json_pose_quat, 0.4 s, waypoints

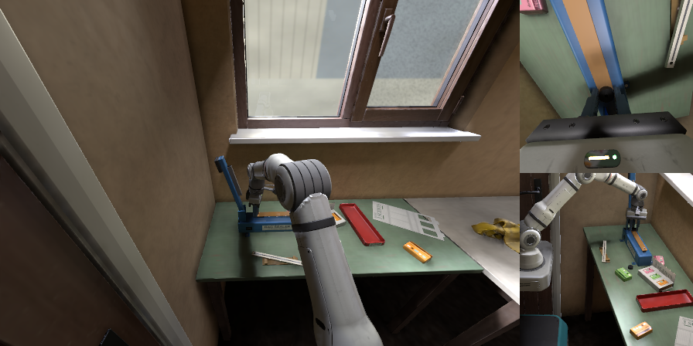R 622 274 104, -2 3 -100, -100 3 2, 27. Camera 13 163 688, 85 13 -51, 15 -99 0
{"arm": {"position": [0.622, 0.274, 0.104], "rotation": [0.003, -0.697, 0.717, 0.016], "gripper": 0.027}}

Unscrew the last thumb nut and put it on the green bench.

{"arm": {"position": [0.622, 0.275, 0.103], "rotation": [0.015, -0.939, 0.342, 0.011], "gripper": 0.023}}
